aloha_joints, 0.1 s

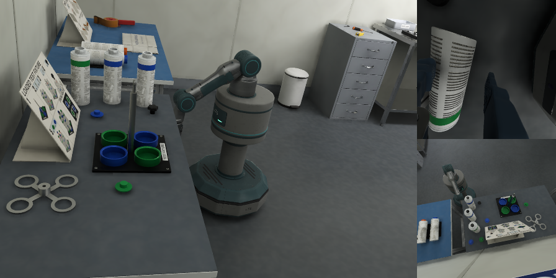R joints 7 117 64 -145 -4 75, 385 -34 87, -8 6 -100, -89 45 10, 88. Torso joints 3. Base. Camera 1335 1725 1584, -48 -74 -48, -87 48 15
[0.127, 2.037, 1.124, -2.529, -0.078, 1.304, 0.97, 0.003, 0.000, 0.000, 0.000]

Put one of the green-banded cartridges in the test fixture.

[0.111, 2.048, 1.128, -2.600, -0.080, 1.392, 0.97, 0.002, 0.000, 0.000, 0.000]
